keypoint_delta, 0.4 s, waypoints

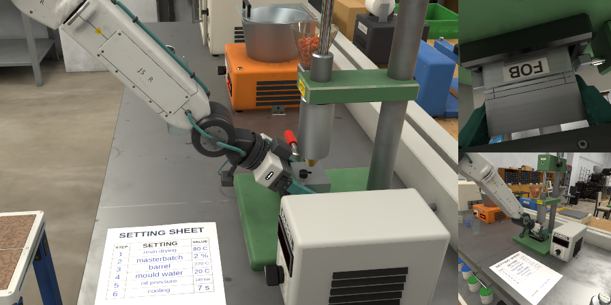R 154 515 769, 82 57 8, -9 0 100, 80. Camera 569, 0 50 87, 100 0 0

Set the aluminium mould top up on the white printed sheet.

R500488499499499510501499490
